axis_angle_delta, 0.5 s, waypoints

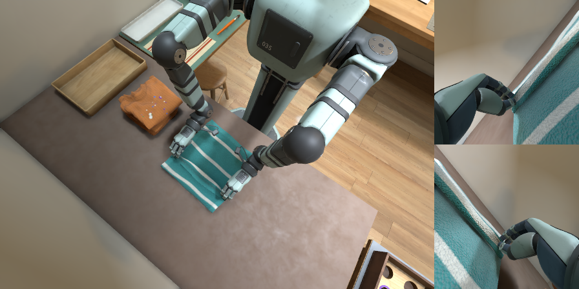R 500 -105 809, 59 1 -80, 80 7 59, 1, tips 14 36 102, 18 50 105, 3 50 105, -11 45 102. L 503 133 809, 59 -2 -81, -80 6 -59, 0, tips 13 -35 103, 17 -48 105, 3 -47 106, -11 -41 103. Base. Camera 651 145 1616, -32 -18 -93, -63 78 7

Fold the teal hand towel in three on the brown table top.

right position: -0.4 0.0 0.0; rotation: -0.47 0.88 -0.07 0.4; gripper: 0.0; thumb: 0.0 1.1 -0.5; index: -0.1 -1.1 -0.4; middle: 0.0 -0.4 -0.2; ring: 0.0 0.0 0.0
left position: -0.3 0.1 0.0; rotation: 0.25 0.97 0.07 0.5; thumb: 0.2 -1.5 -0.6; index: 0.0 1.1 -0.4; middle: 0.1 0.6 -0.2; ring: 0.0 -0.1 0.0
base: 0.0 0.0 0.0
